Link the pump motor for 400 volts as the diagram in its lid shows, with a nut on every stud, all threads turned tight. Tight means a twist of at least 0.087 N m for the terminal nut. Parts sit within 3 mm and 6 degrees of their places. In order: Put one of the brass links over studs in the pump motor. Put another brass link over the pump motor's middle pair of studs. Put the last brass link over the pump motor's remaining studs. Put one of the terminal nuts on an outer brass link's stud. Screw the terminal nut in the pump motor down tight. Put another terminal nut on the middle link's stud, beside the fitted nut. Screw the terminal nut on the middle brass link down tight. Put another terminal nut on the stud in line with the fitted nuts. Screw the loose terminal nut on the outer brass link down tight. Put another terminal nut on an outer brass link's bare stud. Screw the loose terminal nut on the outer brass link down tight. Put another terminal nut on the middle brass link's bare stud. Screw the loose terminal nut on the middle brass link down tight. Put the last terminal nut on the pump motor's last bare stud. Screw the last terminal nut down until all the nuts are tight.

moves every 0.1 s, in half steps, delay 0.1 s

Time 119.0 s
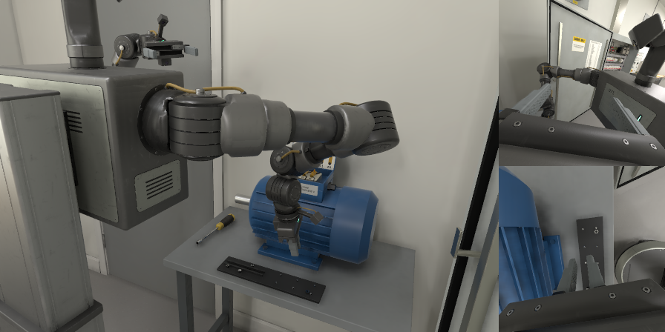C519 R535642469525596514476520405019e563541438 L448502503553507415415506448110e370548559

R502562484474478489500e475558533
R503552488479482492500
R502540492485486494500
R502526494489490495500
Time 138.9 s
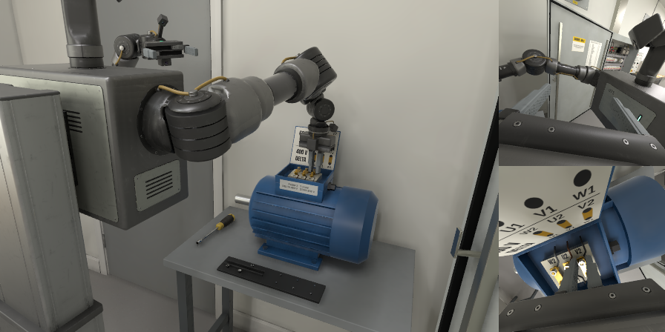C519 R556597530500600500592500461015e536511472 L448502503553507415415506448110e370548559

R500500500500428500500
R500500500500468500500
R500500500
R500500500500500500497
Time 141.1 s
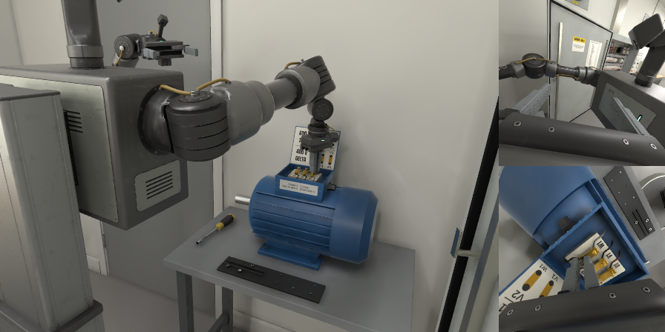C519 R556597531500600500410500456009e536516473 L448502503553507415415506448110e370548559

R501498498500616500500e500498500
R501498498500616500500e500500500
R499498498499616502500e500500500
R499498498499616502500e498498501
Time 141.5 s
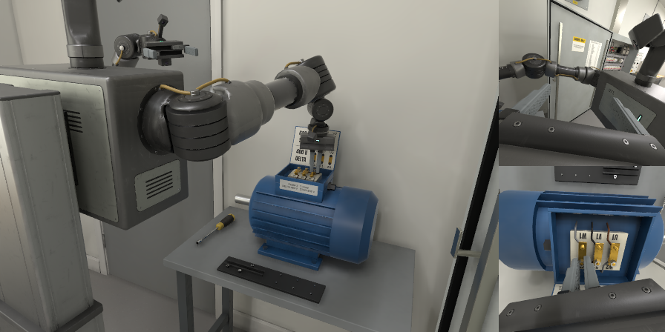C519 R556597531500600500412500548009e536516473 L448502503553507415415506448110e370548559

R499498498500614500500
R499498498500608500506
R499498498499572502500
R499498498499524502500e498498501
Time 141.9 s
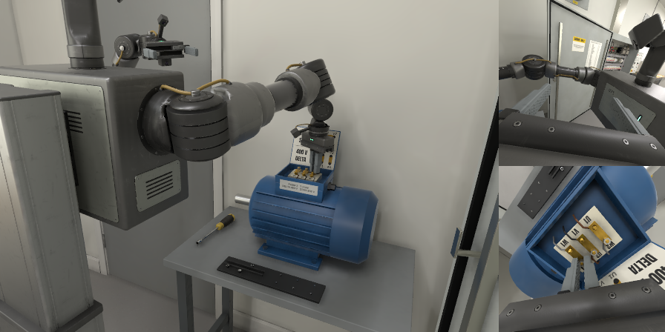C519 R556597530500600500456500590015e536518473 L448502503553507415415506448110e370548559

R498500499500460500500
R498500499500412500500
R500500500500388500500
R500498500500384500500
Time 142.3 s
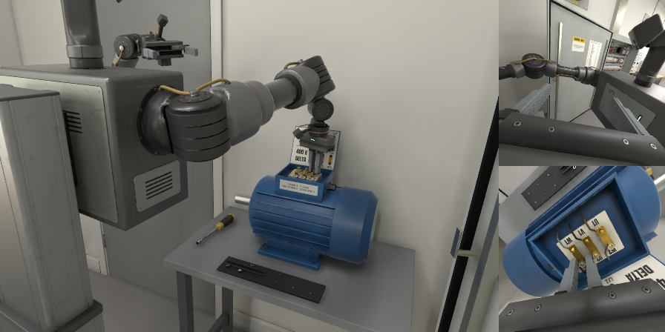C519 R556597530500600500412500548015e536515473 L448502503553507415415506448110e370548559

R500500500500384500500
R500498500500386500500
R501500498500384500500e501488496
R500500500502386501500e505498495
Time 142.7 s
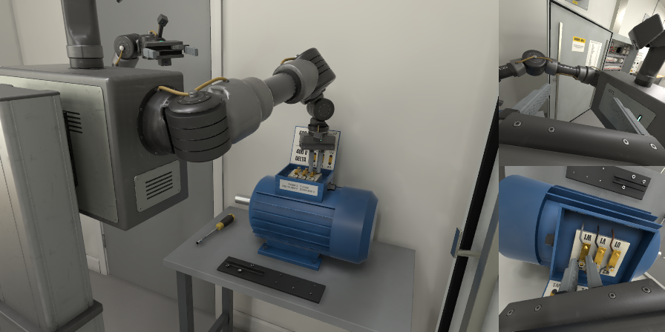C519 R556597530500600500403500476015e535511472 L447502503553507415415506448110e370548559

R500500500502386501500e505504497
R500500500500386500500e500502500
R500500500501386498500e500500500
R500498500501384498500e500500500
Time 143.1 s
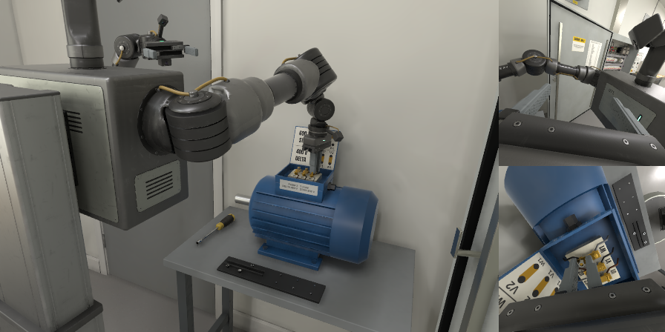C519 R556597530500600500461500408015e536512472 L448502503553507415415506448110e370548559

R500498500500384500500e500500500
R500500500500386500500e500500500
R500500500500384500500e500500500
R501500498500384500500e502504499
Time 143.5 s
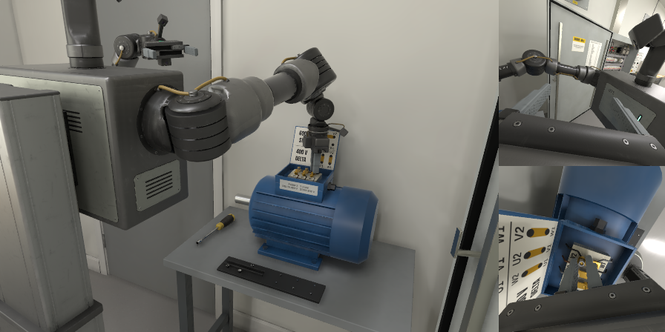C519 R556597530500600500533500406015e536512472 L448502503553507415415506448110e370548559

R500500500500384500500
R500500500500384500500e501496498
R500498500500386500500e500500500
R501500498500392500493e502502499
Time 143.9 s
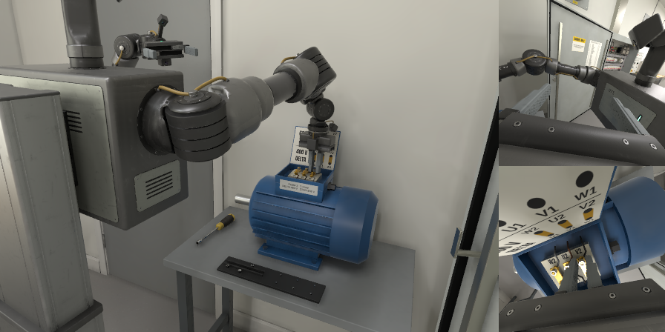C519 R556597530500600500592500461015e536512472 L447502503553507415415506448110e370548559

R500500500500428500500
R500500500500470500500
R500498500500492500500
hold
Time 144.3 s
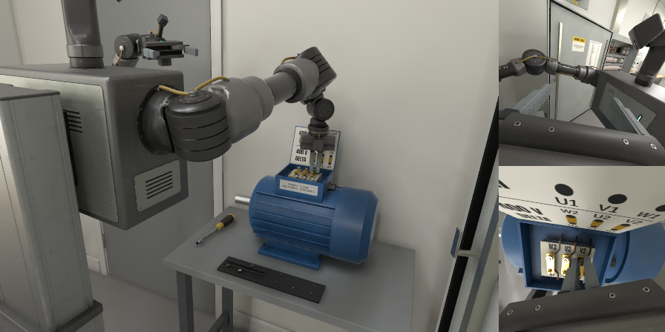C519 R556597530500600500600500493010e536511472 L448502503553507415415506448110e370548559

R500498500500500500497
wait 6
R500496500
hold
hold
R499496502502548501500
R499496502500594500500
